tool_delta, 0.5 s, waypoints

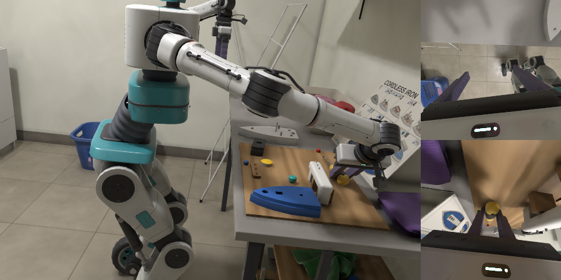R 425 424 914, 2 71 71, -100 0 2, 33. L 63 240 1530, 0 100 0, 14 0 -99, 128. Base. Camera 451, 4 36 93, 100 -10 0

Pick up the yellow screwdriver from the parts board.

R431512469483515478490 B500500500
